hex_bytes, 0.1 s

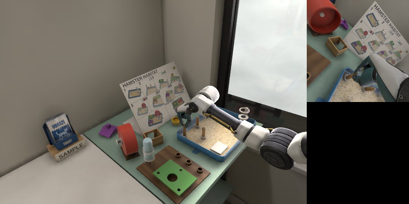R 107 596 802, 0 100 8, -70 -5 71, 0, tips 16 35 125, 17 55 126, 6 45 62, -10 43 56, -22 42 51. Base. Camera 689, -4 50 87, 100 7 0

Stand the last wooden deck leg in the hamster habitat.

8047EB826800800800FFF7F67F47FB8008008008008008008008008007FB80080E800800800
